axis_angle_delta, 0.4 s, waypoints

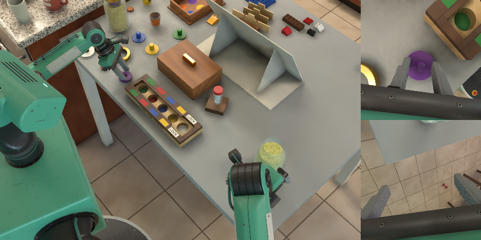R 548 -243 1098, 42 1 -91, 88 24 41, 110. L 407 506 872, 32 -25 -91, -61 -79 0, 36. Base. Camera 179 -531 2085, 22 51 -83, 90 -43 -2

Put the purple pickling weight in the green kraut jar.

right position: 0.1 0.1 0.0
left position: 0.0 0.0 0.0; gripper: 0.2
base: -0.1 0.0 0.0
